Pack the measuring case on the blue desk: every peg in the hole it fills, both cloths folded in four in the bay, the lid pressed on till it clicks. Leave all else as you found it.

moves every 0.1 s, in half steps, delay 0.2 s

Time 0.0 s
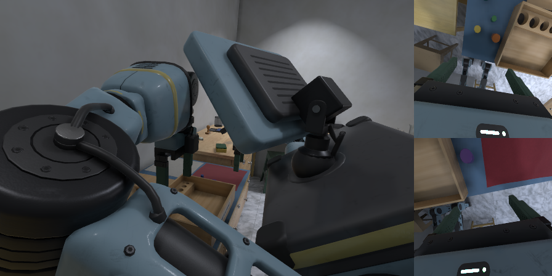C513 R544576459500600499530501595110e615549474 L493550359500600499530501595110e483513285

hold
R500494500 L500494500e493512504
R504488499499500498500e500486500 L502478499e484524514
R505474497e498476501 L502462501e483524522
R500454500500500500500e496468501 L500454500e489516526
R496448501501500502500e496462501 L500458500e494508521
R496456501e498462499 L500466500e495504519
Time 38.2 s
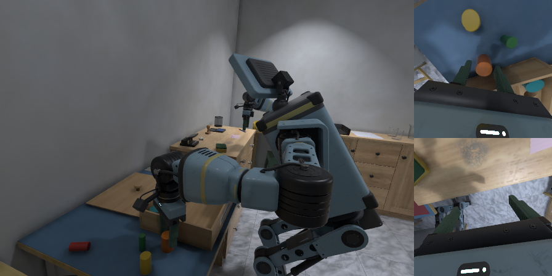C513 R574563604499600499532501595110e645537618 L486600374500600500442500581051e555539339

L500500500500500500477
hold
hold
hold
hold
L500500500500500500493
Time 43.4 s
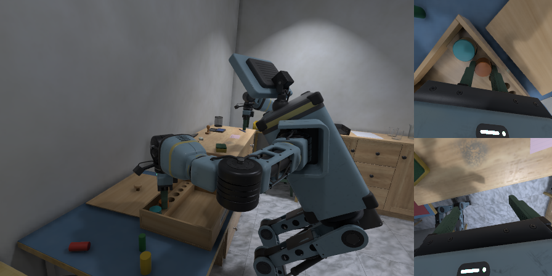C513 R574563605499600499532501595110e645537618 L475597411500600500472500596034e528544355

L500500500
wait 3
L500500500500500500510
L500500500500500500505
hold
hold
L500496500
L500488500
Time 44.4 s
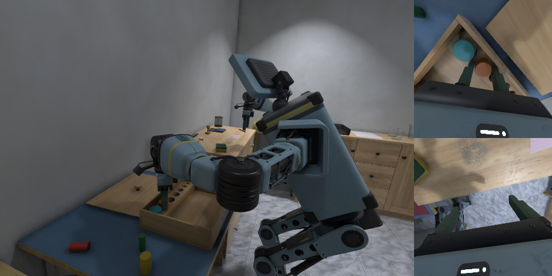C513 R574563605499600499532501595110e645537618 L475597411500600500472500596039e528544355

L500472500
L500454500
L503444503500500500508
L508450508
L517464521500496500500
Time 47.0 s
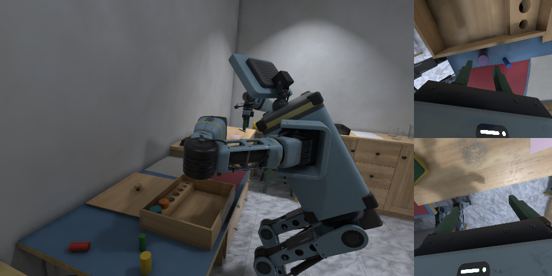C513 R574563605499600499532501595110e645537618 L519587462500600500429500570047e505542387

L500530500
L500534500
L500536500
L500534500
L500530500
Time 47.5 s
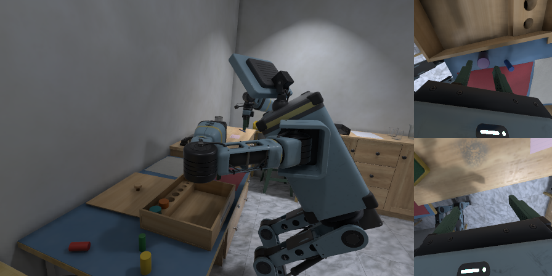C513 R574563605499600499532501595110e645537618 L519594462500600500429500570047e505547387

L500522500
L500512500
L500504500
hold
L500500500500498500477
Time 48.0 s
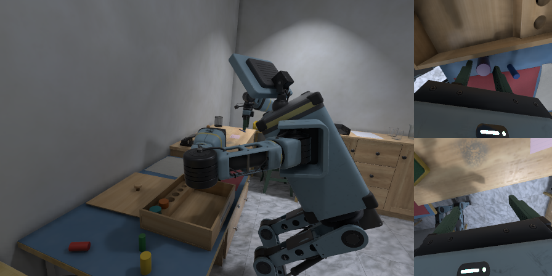C513 R574563605499600499532501595110e645537618 L519600462500600500429500570047e506549386

hold
hold
hold
hold
L500500500500500500492
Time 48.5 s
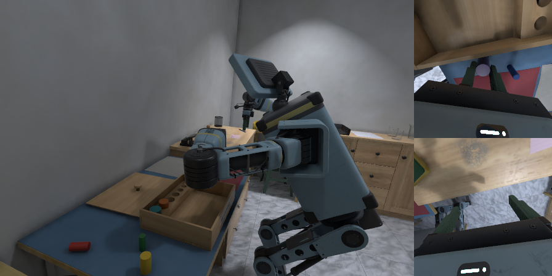C513 R574563605499600499532501595110e645537618 L519600462500600500428500569030e506550386

L500498500
L500486500
L500470500
L500442500e496464501
L500420500e495452503
L495414495500502500500e499454496
L485426486500504500500e505460489
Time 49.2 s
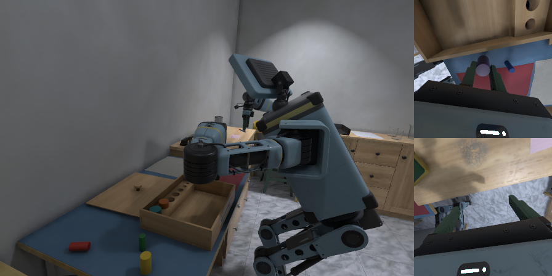C513 R574563604499600499532501595110e645537618 L519588462500600500428500569030e505543387

L468452466500512500500
L451474447500520500500
L435492430500526500500
L427498421500528500500
L423500418500530500500
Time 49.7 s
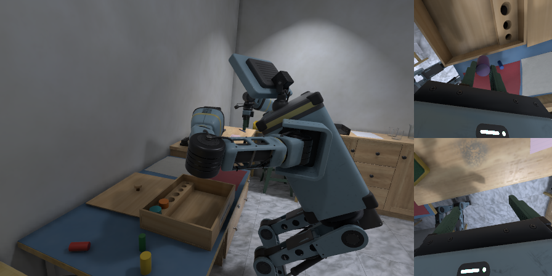C513 R574563605499600499532501595110e645537618 L509577452500600500438500579030e510538376

L423500418499530502500
L423502418498530501500
L427502421498530501500
L435506430499528502500e524496475
L446514441499524502500
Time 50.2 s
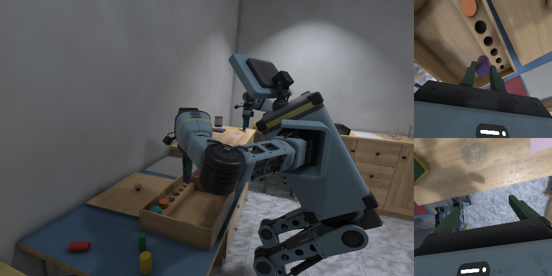C513 R574563604499600499532501595110e645537618 L488577431501600500462500592030e520540363

L463528463499514502500
L482544483
L493542494499502502500
L499534498
L500518500
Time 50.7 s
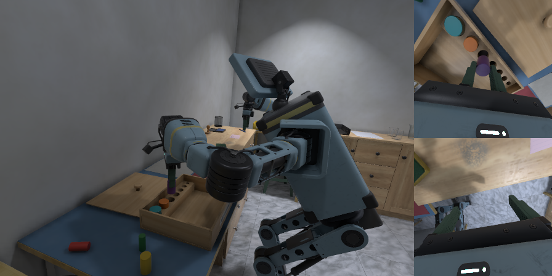C513 R574563605499600499532501595110e645537618 L479584422500600500472500596030e523541360

hold
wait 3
L498502501
L498506501
L498510501
L498512499
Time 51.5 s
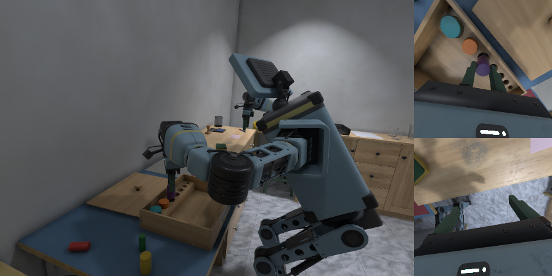C513 R574563604499600499532501595110e645537618 L479587422500600500473500596030e523543359

L498512499
L500512500
L500512500
L500512500
L500512500
